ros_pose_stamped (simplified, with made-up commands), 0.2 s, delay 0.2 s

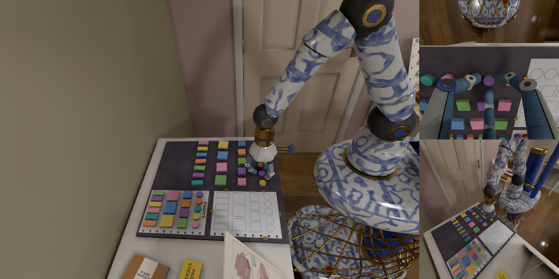R 408 3 31, 0 0 -100, 50 87 0, 33, tips 0 -25 146, 21 12 147, -21 12 147. Base. Camera 473 565 715, 14 -72 -68, -99 -9 -11
pose: {position: {x: 0.4082, y: 0.0029, z: 0.0306}, orientation: {x: 0.259, y: 0.966, z: -0.001, w: 0.002}}
gripper: {position: 0.0330}
thumb: {thumb_x: 0.0000, thumb_y: -0.0247, thumb_z: 0.1464}
index: {index_x: 0.0210, index_y: 0.0124, index_z: 0.1469}
middle: {middle_x: -0.0211, middle_y: 0.0124, middle_z: 0.1469}
base: {forward: 0.0000, left: 0.0000, turn_left: 0.000}

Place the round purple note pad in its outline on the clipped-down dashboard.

pose: {position: {x: 0.4092, y: 0.0027, z: 0.0205}, orientation: {x: 0.260, y: 0.966, z: -0.001, w: 0.002}}
gripper: {position: 0.0116}
thumb: {thumb_x: 0.0000, thumb_y: -0.0195, thumb_z: 0.1469}
index: {index_x: 0.0151, index_y: 0.0087, index_z: 0.1469}
middle: {middle_x: -0.0151, middle_y: 0.0087, middle_z: 0.1469}
base: {forward: 0.0000, left: 0.0002, turn_left: 0.000}
